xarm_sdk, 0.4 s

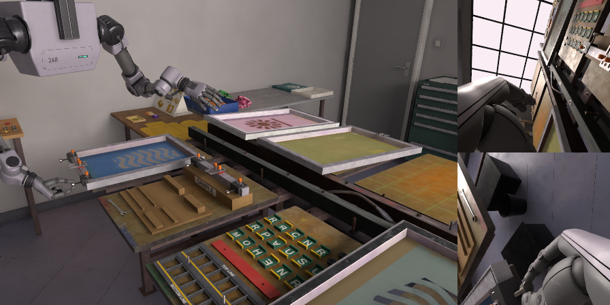R 87 -84 12, 37 93 1, 53 -20 -83, 2, tips 13 34 124, 21 59 125, 5 44 65, -12 41 57, -27 39 53. L 427 413 282, 42 53 -74, -90 36 -26, 96, tips 15 12 123, 26 -105 124, 5 -106 125, -16 -106 122, -40 -102 103. Base. Camera 1378 -776 668, -54 76 -36, 81 58 0
right.set_servo_cartesian([86.6, -84.5, 11.6, -89.1, -34.2, -22.0])
right.set_gripper_position(21)
right.move_thumb(13.2, 33.8, 124.2)
right.move_index(21.5, 58.6, 125.5)
right.move_middle(5.0, 43.9, 65.3)
right.move_ring(-11.6, 41.2, 57.4)
right.move_little(-27.4, 38.6, 52.8)
left.set_servo_cartesian([426.9, 413.2, 281.9, -160.8, 38.7, -99.7])
left.set_gripper_position(850)
left.move_thumb(15.0, 12.0, 123.1)
left.move_index(25.9, -105.4, 124.4)
left.move_middle(5.0, -106.2, 125.3)
left.move_ring(-16.1, -106.3, 121.7)
left.move_little(-39.7, -102.0, 103.2)
base.move(0.0, 0.0, 0.0)

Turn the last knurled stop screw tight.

right.set_servo_cartesian([84.8, -82.7, 12.1, -89.6, 6.2, -21.9])
right.set_gripper_position(0)
right.move_thumb(17.6, 52.1, 118.2)
right.move_index(20.0, 41.4, 118.6)
right.move_middle(5.0, 44.9, 62.1)
right.move_ring(-11.6, 42.4, 55.8)
right.move_little(-27.4, 39.8, 51.1)
left.set_servo_cartesian([426.9, 413.3, 282.0, -160.8, 38.8, -99.7])
